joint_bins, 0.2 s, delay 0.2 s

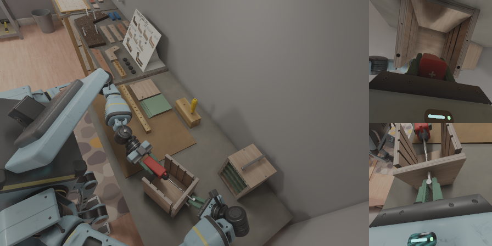R joints 126 59 -90 58 138 -108 -103, 531 -410 135, -27 71 -65, 94 35 0, 11. L joints 126 10 -101 110 18 -30 -103, 457 -204 129, 32 -89 -33, 94 34 0, 42. Torso joints 299. Base. Camera 311 -527 944, 39 47 -79, 85 -52 11

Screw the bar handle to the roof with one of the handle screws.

128 129 128 130 128 129 129 0 128 127 128 126 128 128 128 74 128 128 128 128
